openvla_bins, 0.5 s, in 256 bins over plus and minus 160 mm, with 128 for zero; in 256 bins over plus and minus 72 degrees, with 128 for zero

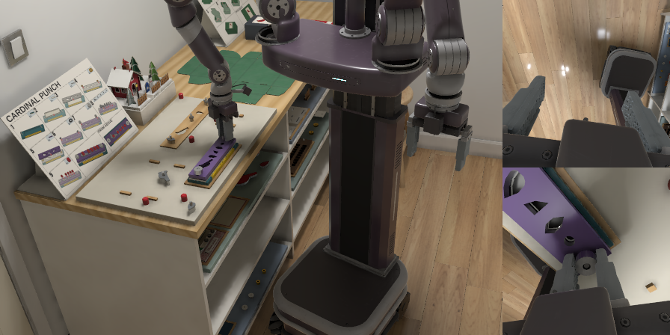R -82 -106 1902, 7 82 56, -62 -41 67, 24. L 385 -24 1241, 7 82 56, -80 -29 53, 94. Base. Camera 1048, -7 -82 -56

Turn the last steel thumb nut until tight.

128 128 128 136 215 187 0 128 128 128 128 128 128 255 128 128 128
